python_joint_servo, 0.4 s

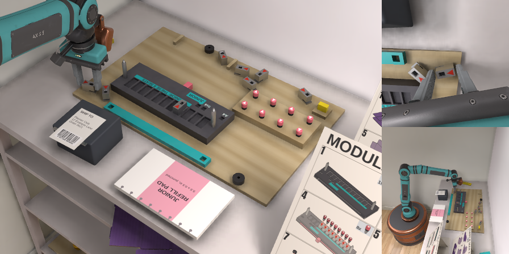R joints -10 9 100 0 71 -1, 722 122 860, 0 0 -100, -19 98 0, 43. Camera -61 -721 1820, 59 39 -71, 55 -84 -1
arm.servo_j([-0.181, 0.152, 1.746, 0.002, 1.238, -0.015])
arm.gripper.move(0.043)

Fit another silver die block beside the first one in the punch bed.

arm.servo_j([-0.182, 0.155, 1.753, 0.002, 1.230, -0.014])
arm.gripper.move(0.028)
